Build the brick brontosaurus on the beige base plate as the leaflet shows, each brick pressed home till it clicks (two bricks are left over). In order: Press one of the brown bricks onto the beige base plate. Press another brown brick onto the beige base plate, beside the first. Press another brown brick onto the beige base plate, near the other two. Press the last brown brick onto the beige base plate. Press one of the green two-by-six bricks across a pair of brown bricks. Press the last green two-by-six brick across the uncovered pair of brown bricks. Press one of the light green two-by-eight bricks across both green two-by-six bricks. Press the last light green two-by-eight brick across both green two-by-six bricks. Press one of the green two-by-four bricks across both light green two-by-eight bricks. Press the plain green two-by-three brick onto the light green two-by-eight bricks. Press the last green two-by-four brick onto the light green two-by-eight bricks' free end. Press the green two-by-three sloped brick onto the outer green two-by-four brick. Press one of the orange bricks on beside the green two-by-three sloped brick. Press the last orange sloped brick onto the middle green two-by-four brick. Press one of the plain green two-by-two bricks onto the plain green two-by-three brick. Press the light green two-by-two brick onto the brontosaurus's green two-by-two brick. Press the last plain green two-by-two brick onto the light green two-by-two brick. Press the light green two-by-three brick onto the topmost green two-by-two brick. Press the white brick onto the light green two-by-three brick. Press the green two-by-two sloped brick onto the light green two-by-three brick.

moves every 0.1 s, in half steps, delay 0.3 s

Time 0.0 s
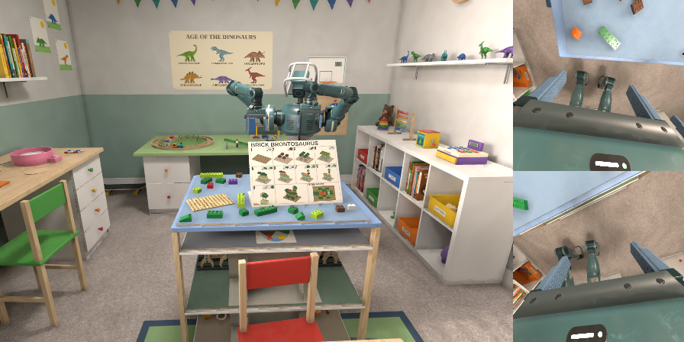C517 R500581711499600500401499510110e462523777 L574572683500600499401500510110e639530720

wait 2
R496498501500502500500
R490498504500506500500
R481496506497510500500
R474494507497512500500e492502524
R468494510497516500500e490502528
R463494512496520498500e487506533
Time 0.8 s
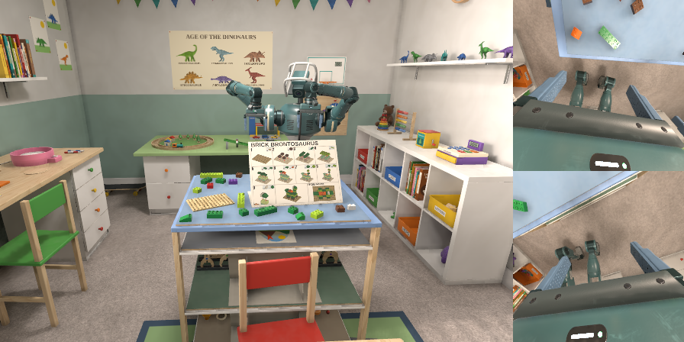C517 R499581712499600499401499513110e462523778 L574572683500600499401500510110e639530720

R458494516496524498500e484510539
R454496520497526497500e484514542
R454498523496528496500e481518544
R451500526496530496500e479522549
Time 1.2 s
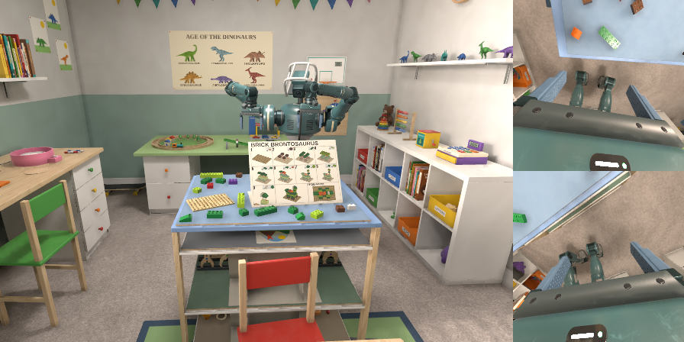C517 R491580714500600496403501526110e459524784 L574572683500600499401500510110e639530720

R450504529496532493500e479528549
R455508530498532491500e479534549
R459512529498532489500e477540546
R465518529499532487500e477546543
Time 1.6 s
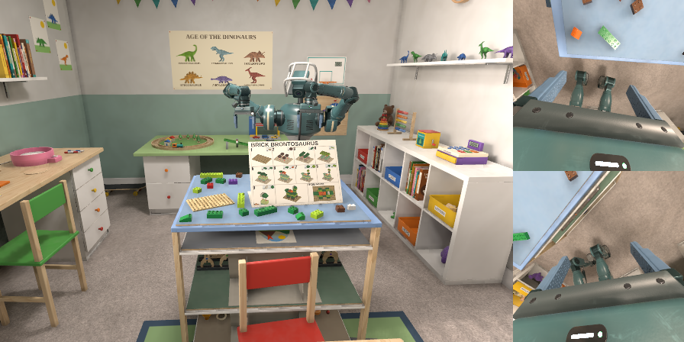C517 R480579719502600493411505546110e455528793 L574572683500600499401500510110e639530720

R469524528499532484500e477550540
R478530526501530483500e477556534
R486532521501526483500e479560524
R496536517504524483500e479564516
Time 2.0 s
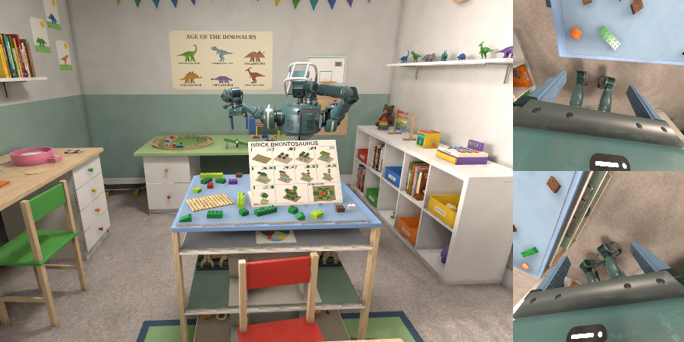C517 R472582726509599490426514566110e450537803 L574572683500600499401500510110e639530720

R507538510505522482500e480564508
R515538505505518482500e482564498
R524538500506514483500e484564488
R533536494506512486500e485562478
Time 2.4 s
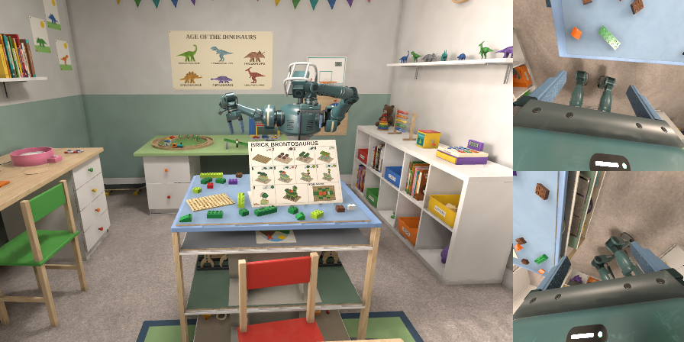C517 R469589730521597487443522579110e445550809 L574572683500600499401500510110e639530720

R539532489508508488500e486560467
R545526487509504489500e489550461
R549522485509502492500e492540456
R552518485507500496500e495536450
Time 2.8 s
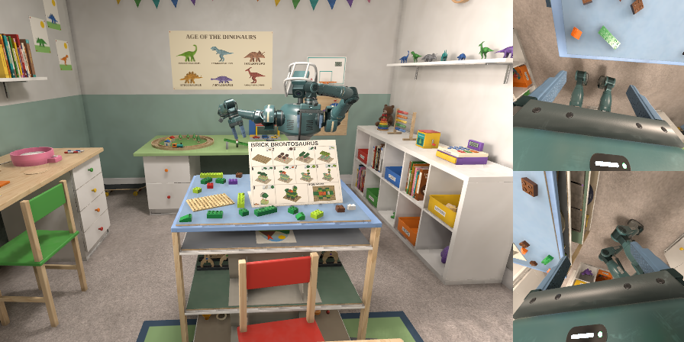C517 R474597730531594488455525586110e442564807 L574572683500600499401500510110e639530720

R550514484507500499500e498526448 Le500498500
R550510484507498502500e500518443
R553506484507498507500e503506438 Le500502500
R550504487507496510500e503498438
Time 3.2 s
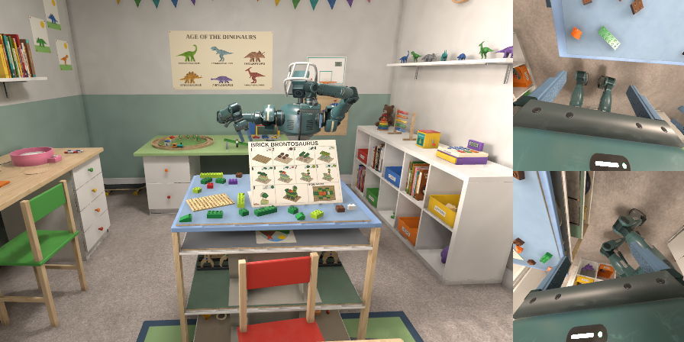C517 R485602727536593494458522588110e440573798 L574572683500600499401500510110e639530720

R540500491505498512500e505490446 Le500502500
R536500492504498513500e508484449 Le501500501
R531498493502498514500e509480454 Le500502500
R526498493502498517500e510474458
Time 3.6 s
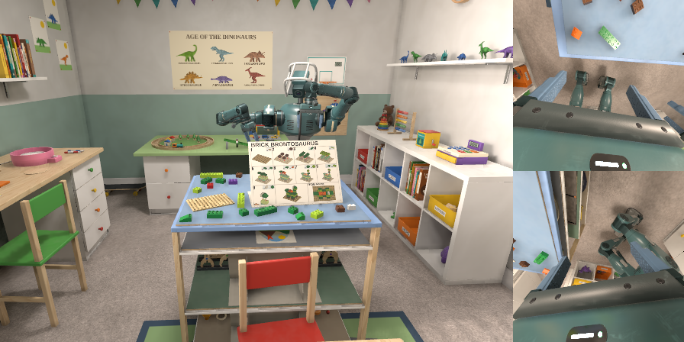C517 R495604724532595499456515588110e440575786 L574572683500600499401500510110e639530720

R522496494501500518500e512474460
R517496495499500517500e513470467
R513496496499500517500e510468475
R509494498498502515500e511474476
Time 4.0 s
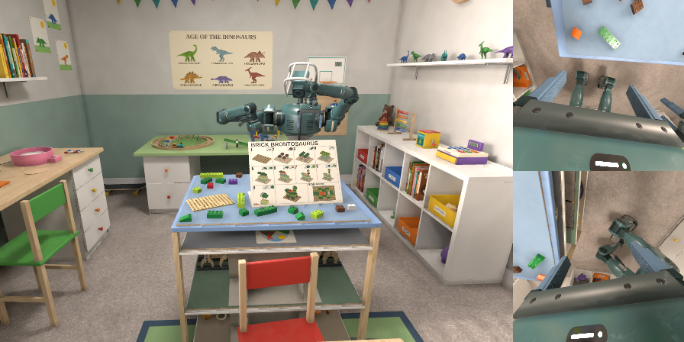C517 R501604722521598502453508588110e442571775 L574572683500600499401500510110e639530720

R506494497499502514500e511474479
R504496499498502513500
R503496497498502513500e509478486
R501496499498502510500
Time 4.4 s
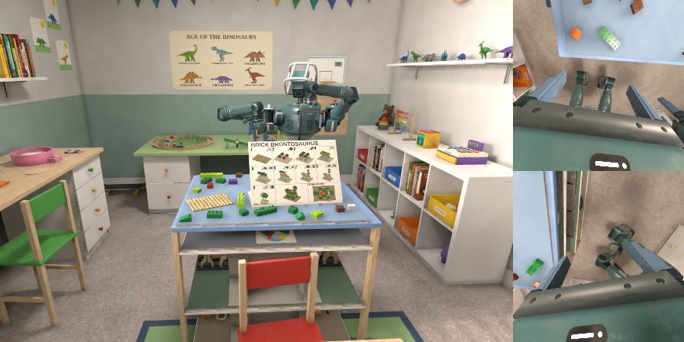C517 R504602721509600501453503588110e445565769 L574572683500600499401500510110e639530720

R501496499500502506500
R500498500500500503500
hold
hold
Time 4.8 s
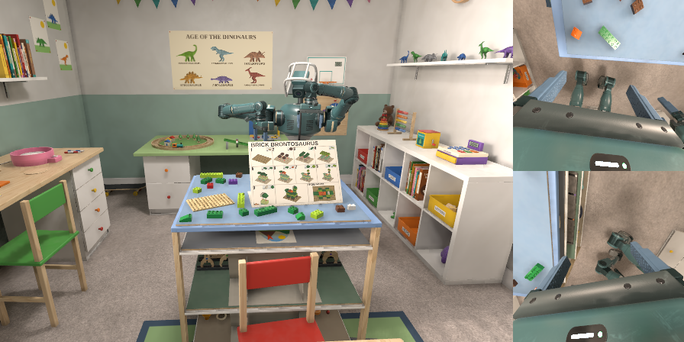C517 R505602721501600500455500589110e447560766 L574572683500600499401500510110e639531720

hold
B502502505
B506506515
B510511526
B514515536
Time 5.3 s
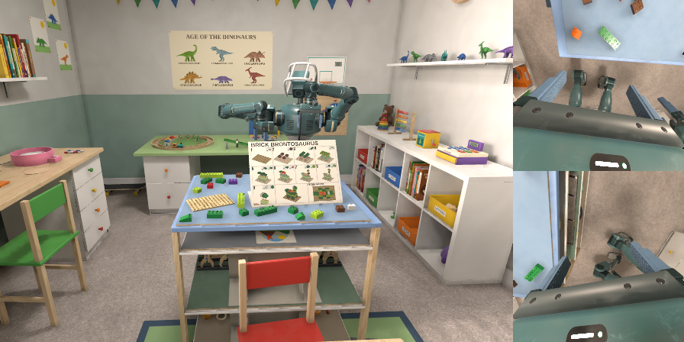C517 R505601721500600500454500589110e447560766 L574572683500600499401500510110e639531720

B518519545
B521523554
B524526562
B526529569
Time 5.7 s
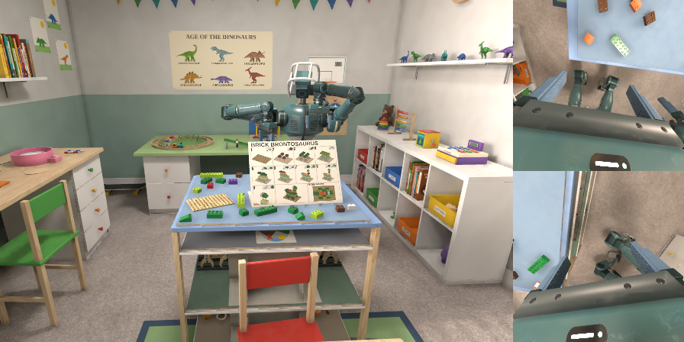C517 R516601710500600500447500585110e454560753 L588572679500600499400500502110e648531720

B528531574
B529533578
B530534580
B530535581
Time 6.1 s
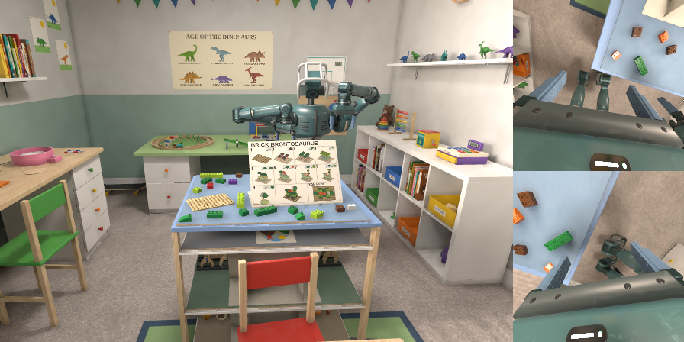C517 R545601689500600500432500573110e474560721 L622572672500600499401500483110e671531724

B530535581
B529534579
B528532576
B526530571
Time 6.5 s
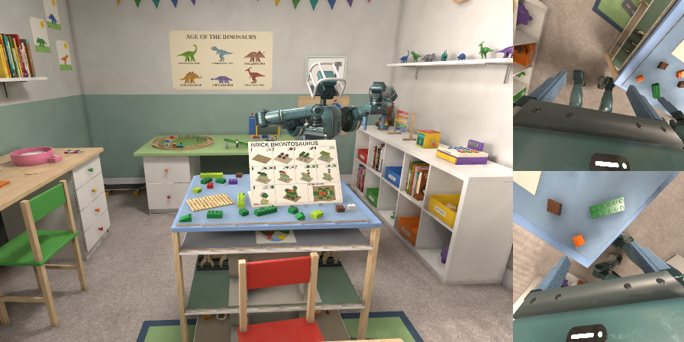C517 R587601672500600500417500555110e510560686 L665572673500600499408500460110e700531735

B525527565
B522524558
B519521550
B515517541
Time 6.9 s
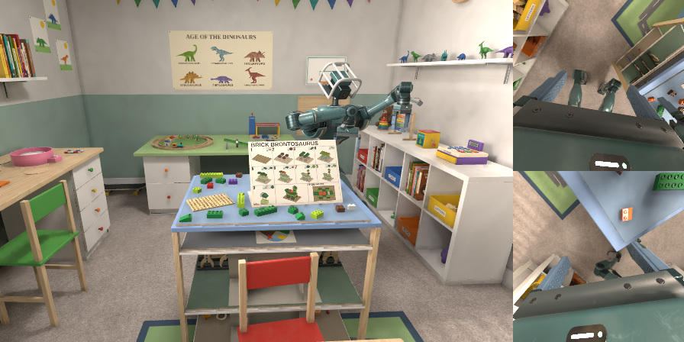C517 R628601665500600500407500536110e550560662 L704572683500600500419500441110e725531752

B512512530
B508508520
B504503509
hold
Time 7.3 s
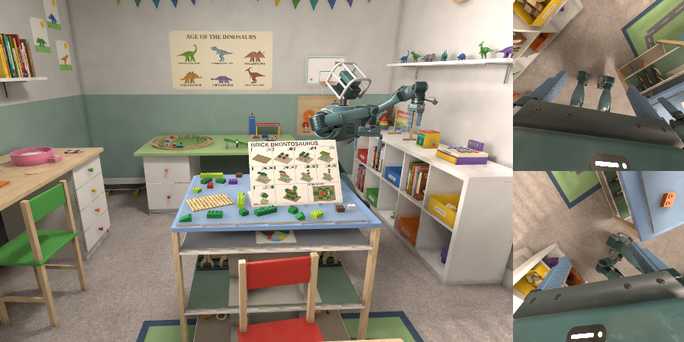C517 R654601665500600500402500522110e581560650 L727572694500600499428500430110e740531766

hold
hold
hold
hold
